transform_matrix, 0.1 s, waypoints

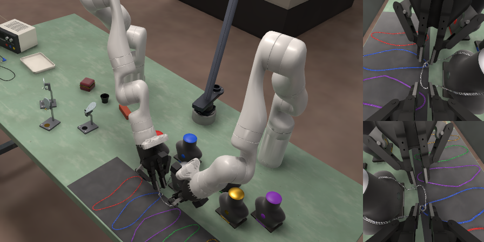R 453 84 52, 20 53 -83, 93 -36 -1, 18. L 472 164 52, -8 -55 -83, -99 12 1, 18. Camera 1208 551 1039, -68 -37 -63, -54 84 9
right matrix: 0.304 0.932 0.196 0.453 0.769 -0.361 0.527 0.084 0.562 -0.009 -0.827 0.052; gripper: 0.018
left matrix: -0.097 -0.992 -0.076 0.472 -0.824 0.123 -0.553 0.164 0.559 0.009 -0.829 0.052; gripper: 0.018

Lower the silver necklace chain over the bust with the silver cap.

right matrix: 0.301 0.933 0.196 0.452 0.770 -0.360 0.527 0.084 0.562 -0.008 -0.827 0.052; gripper: 0.019
left matrix: -0.097 -0.992 -0.077 0.473 -0.823 0.123 -0.554 0.162 0.559 0.010 -0.829 0.052; gripper: 0.021
